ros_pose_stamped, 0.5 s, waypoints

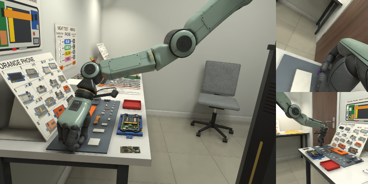R 201 630 4, 0 0 -100, -67 74 0, 0, tips 22 44 129, 25 68 131, 8 52 82, -13 49 73. Base. Camera -387 771 376, 82 -50 -27, -50 -86 8
pose: {position: {x: 0.2006, y: 0.6299, z: 0.0045}, orientation: {x: -0.361, y: 0.933, z: 0.001, w: 0.000}}
gripper: {position: 0.0000}
thumb: {thumb_x: 0.0225, thumb_y: 0.0435, thumb_z: 0.1285}
index: {index_x: 0.0248, index_y: 0.0678, index_z: 0.1308}
middle: {middle_x: 0.0084, middle_y: 0.0518, middle_z: 0.0825}
ring: {ring_x: -0.0134, ring_y: 0.0487, ring_z: 0.0733}
base: {forward: 0.0000, left: 0.0000, turn_left: 0.000}

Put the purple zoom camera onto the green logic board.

pose: {position: {x: 0.2038, y: 0.6154, z: 0.0210}, orientation: {x: -0.361, y: 0.933, z: 0.001, w: 0.000}}
gripper: {position: 0.0003}
thumb: {thumb_x: 0.0230, thumb_y: 0.0478, thumb_z: 0.1262}
index: {index_x: 0.0254, index_y: 0.0640, index_z: 0.1284}
middle: {middle_x: 0.0084, middle_y: 0.0530, middle_z: 0.0764}
ring: {ring_x: -0.0134, ring_y: 0.0508, ring_z: 0.0678}
